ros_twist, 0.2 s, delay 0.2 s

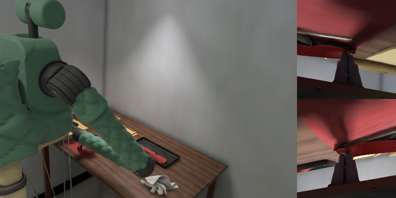R 507 96 39, 81 1 -59, -1 100 0, 2. L 504 310 38, 81 1 -59, -2 100 0, 2. Base. Camera -443 -1088 957, 71 60 -35, 67 -74 9

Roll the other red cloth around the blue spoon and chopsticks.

right_twist: {linear: {x: -0.006, y: 0.001, z: -0.002}, angular: {x: 0.00, y: 0.00, z: 0.00}}
right_gripper: {position: 0.012}
left_twist: {linear: {x: -0.005, y: 0.001, z: -0.003}, angular: {x: 0.00, y: 0.00, z: 0.00}}
left_gripper: {position: 0.012}
cmd_vel: {linear: {x: 0.000, y: 0.000}, angular: {z: 0.00}}
